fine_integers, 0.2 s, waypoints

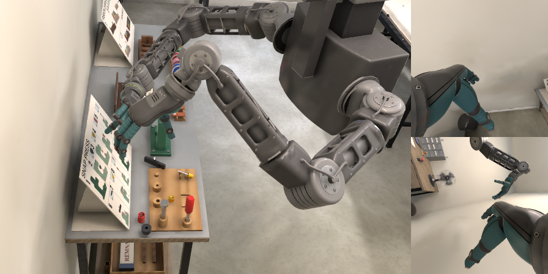R 621 -119 431, 78 40 -47, -7 81 58, 72, tips 15 -12 123, 15 105 124, 6 43 74, -10 40 66. L 633 160 642, 0 0 -100, -100 0 0, 96, tips 15 12 123, 21 -106 124, 4 -106 125, -13 -107 122. Base. Camera 911 862 1319, -39 -65 -65, -90 42 12
62083,-11903,43114,2615,21314,7211,7168,1510,-1229,12299,1515,10546,12367,596,4332,7449,-1033,4029,6621,63333,15965,64197,22214,-22211,0,9600,1505,1197,12309,2111,-10564,12424,397,-10618,12530,-1255,-10691,12154,0,0,0

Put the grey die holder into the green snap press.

60330,-12592,36959,7338,24069,8530,7174,1492,-1200,12307,1505,10568,12417,598,4331,7440,-1049,4046,6692,63332,15955,64201,22215,-22211,1,9600,1503,1196,12309,2112,-10564,12424,397,-10617,12530,-1256,-10692,12154,-24,10,-2
